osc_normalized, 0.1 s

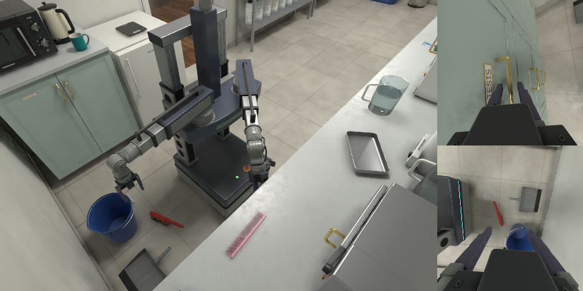R 102 -668 37, 0 0 -100, 0 -100 0, 80. L 574 -306 85, 49 -36 -80, -85 -1 -52, 32. Camera 866 -786 1072, -50 44 -75, 70 71 -5

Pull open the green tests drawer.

[0.000, 0.000, 0.000, 0.000, 0.000, 0.000, -1.00, 0.000, 0.002, 0.002, 0.004, 0.003, 0.002, 0.19]
